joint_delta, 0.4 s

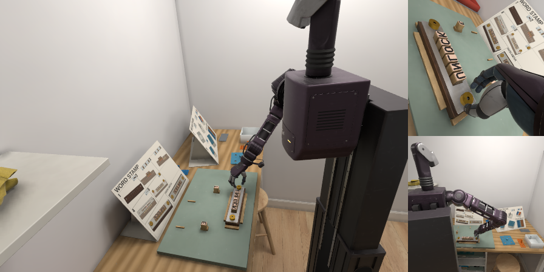R joints -36 61 -22 103 -5 -13 54, 242 -315 79, 0 0 -100, 96 29 0, 30, tips 12 18 104, 20 60 105, 6 60 105, -8 34 55, -18 33 50. Torso joints 889. Base. Camera 324 617 835, 6 -89 -45, -99 -1 -11

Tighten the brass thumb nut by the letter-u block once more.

R522481480467495519488501t500499500m500500500l500500500 B500500500
